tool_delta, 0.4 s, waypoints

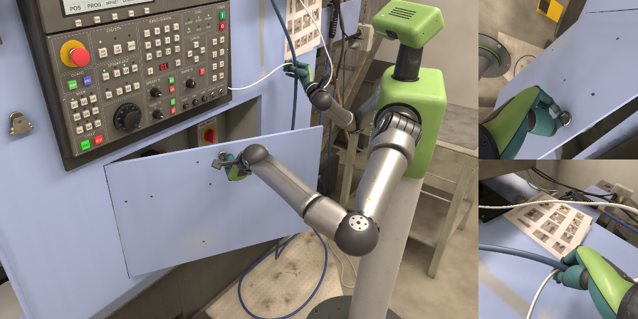R 186 484 1540, -88 -27 38, 45 -26 86, 0, tips 15 49 124, 22 54 126, 5 45 124, -12 47 122, -28 49 109. L -51 638 1072, -36 1 93, 4 -100 2, 0, tips 16 -40 124, 17 -54 125, 7 -45 63, -10 -43 56, -22 -42 51. Camera 1069, -1 51 86, 100 1 0

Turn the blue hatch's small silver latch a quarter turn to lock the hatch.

R500501500500500500500t505535479i497476489m500492495l500500500 L497500506500501500501t503465481i507535477m500500500r500500500l501500501
